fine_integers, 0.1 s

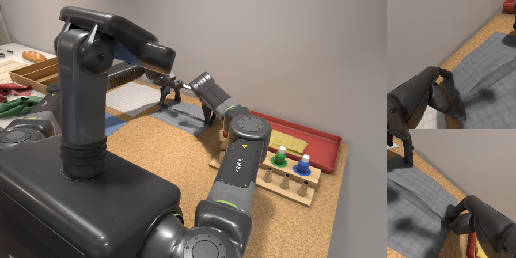R 695 105 816, 1 0 -100, 100 6 1, 0, tips 15 37 125, 23 49 125, 7 53 126, -10 43 56, -22 42 51. L 713 316 818, -5 0 -100, -100 7 5, 96, tips 15 12 123, 24 -106 124, 7 -103 126, -10 -40 66, -22 -39 60. Base. Camera -100 -305 1380, 71 43 -56, 54 -84 3
69516,10548,81603,21451,22894,108,0,1474,3699,12519,2315,4919,12524,681,5300,12590,-1025,4304,5614,-2182,4150,5109,71347,31563,81801,21178,-22783,-545,9600,1495,1214,12303,2418,-10602,12421,665,-10318,12556,-958,-3980,6572,-2155,-3916,5968,0,0,0

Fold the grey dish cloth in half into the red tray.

69408,10588,81373,21459,22918,45,0,1623,5577,11845,2162,4171,12218,575,4467,12177,-1076,4264,5559,-2108,4066,5148,72493,31524,81548,21151,-22759,-619,9600,1503,1240,12361,2413,-10631,12432,656,-10630,12544,-959,-3981,6504,-2117,-3934,5910,5,-4,-3
